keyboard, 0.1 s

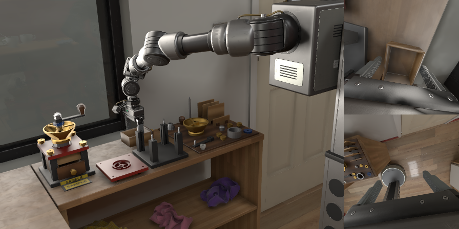R 531 306 1769, 0 100 0, 85 0 52, 110. L -192 635 1516, 0 100 0, -54 0 84, 104. Base. Camera 674, -2 35 94, 100 5 0

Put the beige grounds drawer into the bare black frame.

L> x40
